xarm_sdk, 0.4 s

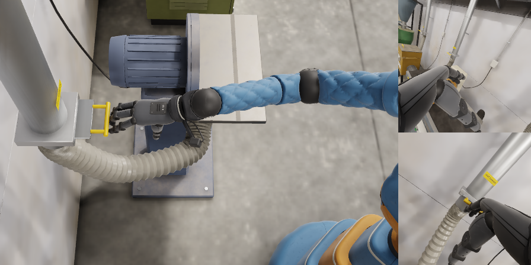R 432 -738 1260, 27 -30 -91, 62 -67 41, 96, tips 17 -13 122, 29 106 123, 6 106 125, -18 107 121. L 425 9 1538, 26 -83 -49, -96 -28 -3, 96, tips 17 13 122, 29 -106 124, 6 -107 125, -18 -107 121. Camera 745 -285 2387, -34 -27 -90, -69 72 5
right.set_servo_cartesian([431.7, -738.3, 1260.3, 156.0, 0.0, 42.5])
right.set_gripper_position(850)
right.move_thumb(16.9, -12.7, 121.9)
right.move_index(29.1, 106.0, 123.5)
right.move_middle(5.6, 105.6, 125.0)
right.move_ring(-18.0, 106.8, 121.1)
left.set_servo_cartesian([424.7, 8.6, 1537.5, -176.1, -60.7, -77.2])
left.set_gripper_position(850)
left.move_thumb(16.8, 12.6, 122.0)
left.move_index(29.1, -105.9, 123.5)
left.move_middle(5.6, -106.9, 124.6)
left.move_ring(-18.0, -107.0, 121.0)

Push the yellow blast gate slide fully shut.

right.set_servo_cartesian([445.0, -752.9, 1262.3, 155.8, -0.1, 42.4])
right.move_index(29.1, 105.9, 123.5)
right.move_middle(5.6, 111.6, 123.3)
left.set_servo_cartesian([423.0, 10.4, 1538.0, -176.0, -60.8, -77.3])
